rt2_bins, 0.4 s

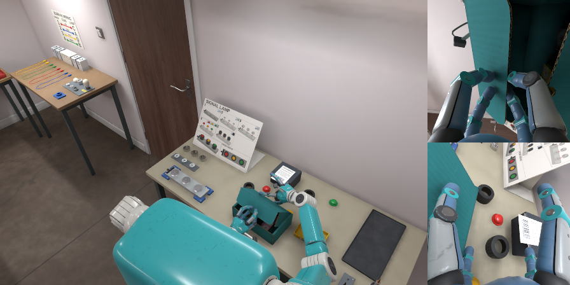R 610 19 129, 38 80 -47, 86 -49 -14, 126, tips 0 -73 123, 72 0 123, 0 73 123, -70 0 124. L 441 41 139, 98 -15 10, -4 -71 -71, 21, tips 0 19 124, 17 0 123, 0 -16 122, -16 0 124. Base. Camera -286 -325 1237, 61 46 -65, 55 -83 -7

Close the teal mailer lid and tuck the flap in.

0 126 130 129 123 119 135 1 128 128 128 128 128 128 128 128 128 126 128 127 124 128 121 139 189 129 165 128 132 126 134 128 128 128 121 128 122 128 127 128 128 128
